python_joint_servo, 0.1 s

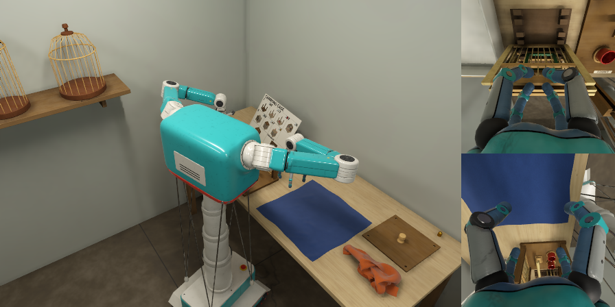R joints 55 73 -66 141 76 -84 -35, 287 -269 235, 1 -1 -100, -43 90 -1, 100, tips 0 -57 123, 56 0 123, 0 56 123, -56 0 123. L joints 60 70 -72 110 -99 76 -7, 416 323 199, 0 1 -100, 50 -87 0, 23, tips 0 18 123, 18 0 123, 0 -18 123, -18 0 122. Torso joints 586. Base. Camera -884 -936 1353, 60 55 -59, 66 -75 -2
right.servo_j([0.962, 1.277, -1.147, 2.465, 1.328, -1.472, -0.618])
right.gripper.move(0.100)
right.move_thumb(0.000, -0.057, 0.123)
right.move_index(0.056, 0.000, 0.123)
right.move_middle(0.000, 0.056, 0.123)
right.move_ring(-0.056, 0.000, 0.123)
left.servo_j([1.049, 1.215, -1.261, 1.919, -1.732, 1.328, -0.115])
left.gripper.move(0.023)
left.move_thumb(0.000, 0.018, 0.123)
left.move_index(0.018, 0.000, 0.123)
left.move_middle(0.000, -0.018, 0.123)
left.move_ring(-0.018, 0.000, 0.122)
torso.move(0.586)
base.move(0.000, 0.000, 0.000)

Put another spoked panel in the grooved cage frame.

right.servo_j([0.962, 1.277, -1.147, 2.464, 1.328, -1.472, -0.618])
right.move_index(0.057, 0.000, 0.123)
right.move_middle(0.000, 0.057, 0.123)
left.servo_j([1.052, 1.204, -1.261, 1.905, -1.732, 1.329, -0.120])
left.move_ring(-0.019, 0.000, 0.123)
